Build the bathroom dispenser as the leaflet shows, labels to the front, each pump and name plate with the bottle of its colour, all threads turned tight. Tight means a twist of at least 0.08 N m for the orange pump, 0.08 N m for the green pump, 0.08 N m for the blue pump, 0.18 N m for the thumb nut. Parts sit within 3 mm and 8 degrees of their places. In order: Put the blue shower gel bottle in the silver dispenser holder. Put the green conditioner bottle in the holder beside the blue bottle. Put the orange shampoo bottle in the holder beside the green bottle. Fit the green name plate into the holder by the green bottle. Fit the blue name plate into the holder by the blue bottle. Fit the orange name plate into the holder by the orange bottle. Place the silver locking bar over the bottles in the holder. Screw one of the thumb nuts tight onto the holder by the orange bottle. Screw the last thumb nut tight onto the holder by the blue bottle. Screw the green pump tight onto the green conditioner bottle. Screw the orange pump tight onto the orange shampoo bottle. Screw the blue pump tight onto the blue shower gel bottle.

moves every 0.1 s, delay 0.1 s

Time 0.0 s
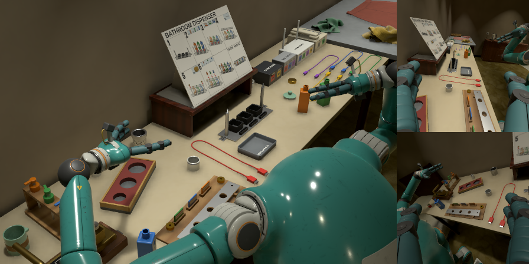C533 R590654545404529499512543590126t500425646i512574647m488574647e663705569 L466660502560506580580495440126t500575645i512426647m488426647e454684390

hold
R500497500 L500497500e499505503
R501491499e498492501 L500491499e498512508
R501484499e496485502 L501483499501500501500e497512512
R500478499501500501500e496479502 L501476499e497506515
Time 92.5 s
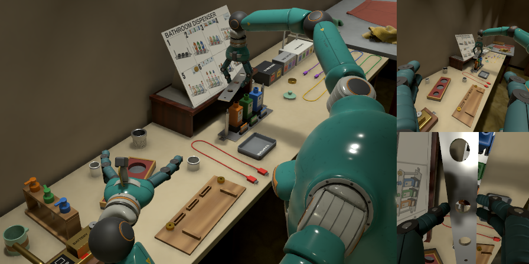C533 R538689641501600499591499459038t500472645i512527646m488527646e595619595 L473634437509506599600494492126t500575645i512426647m488426647e515681351

R504527523501512500500
R501522509501505500500
R500511502
R501503500501500500500
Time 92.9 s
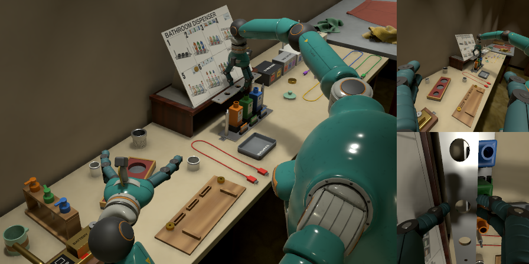C533 R540701652501600498581498441038t500472645i512527646m488527646e586628595 L473634437509506599600494492126t500575645i512426647m488426647e515681351

hold
hold
R505501496
R510502492
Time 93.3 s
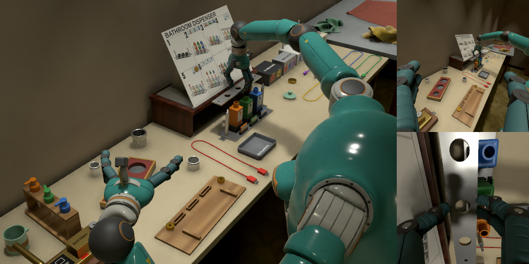C533 R540701652501600499581499441038t500472645i512527646m488527646e586628596 L473634437509506599600495492126t500575645i512426647m488426647e515681351

R512501491500500501500
R512501491
R510501492
R509501493499500500500
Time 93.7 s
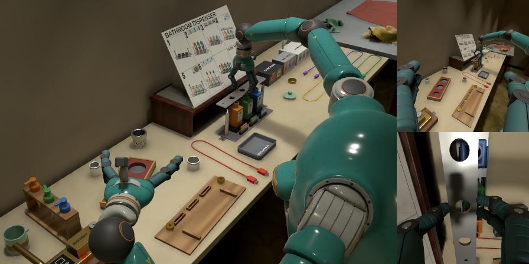C533 R545702648500600500581500441038t500472645i512527646m488527646e595625596 L473633437509506599600495492126t500575645i512426647m488426647e515681351

R507500494
R506500495
R503501497
R501502499
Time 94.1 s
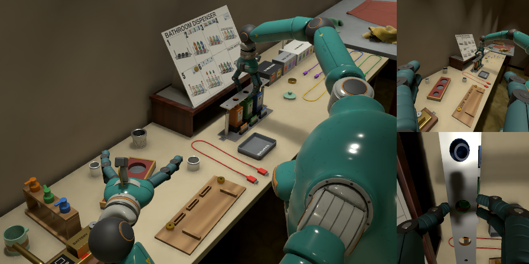C533 R548703645500600499581499441038t500472645i512527646m488527646e600623597 L473634437509506599600494492126t500575645i512426647m488426647e515681351

hold
hold
R500500500
hold
hold
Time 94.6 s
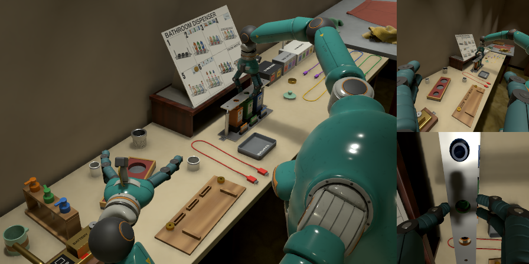C533 R548703645500600499581499441038t500472645i512527646m488527646e600624597 L473634437509506599600494492126t500575645i512426647m488426647e515681351

R500500500
R500501500
R500503500
R500505499
R500505499
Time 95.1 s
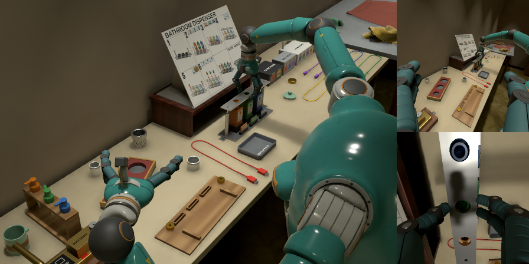C533 R548704645500600499581499441038t500472645i512527646m488527646e600624597 L473634437509506599600494492126t500575645i512426647m488426647e515681351

R500504500
hold
R500501500
hold
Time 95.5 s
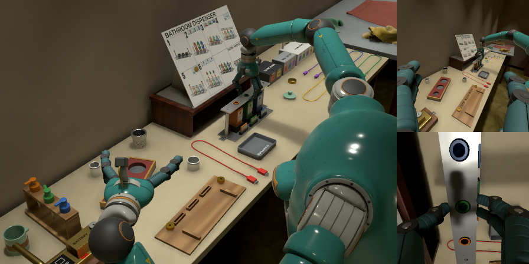C533 R548706645500600499581499441038t500472645i512527646m488527646e600624597 L473634437509506599600494492126t500575645i512426647m488426647e515681351

hold
R500501500
R500504500
R500505500
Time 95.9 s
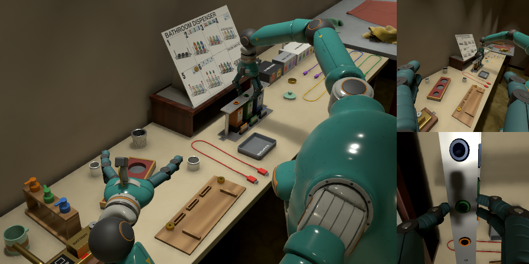C533 R548707645500600499581499441038t500472645i512527646m488527646e600625597 L473634437509506599600495492126t500575645i512426647m488426647e515681351

R500504500
R500504500
R500505500t500516495i500487497m500487497
Rt500506499i500496499m500496499
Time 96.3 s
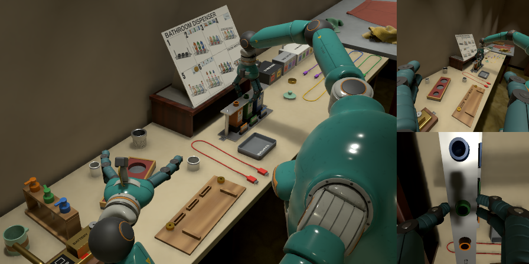C533 R548709645500600499581499441038t500472645i512527646m488527646e599625597 L473634437509506599600494492126t500575645i512426647m488426647e515681351

Rt500499500i500501500m500501500
Rt500498500i500502500m500502500
Rt500497500i500503500m500503500
Rt500496500i500504500m500504500
Rt500495500i500505500m500505500
